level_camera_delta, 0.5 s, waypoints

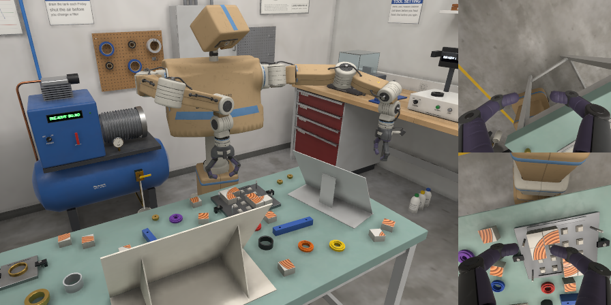R -31 632 1144, 0 100 0, 97 0 26, 47, tips 0 -32 131, 0 32 131. L 672 632 1317, 0 100 -1, -5 -1 -100, 46, tips 0 31 130, 0 -32 131. Base. Camera 728, -1 41 91, 100 1 0

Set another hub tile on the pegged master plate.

R500500500500500500499t500500500i500500500 L501500500500500500501i500500500 B497528331
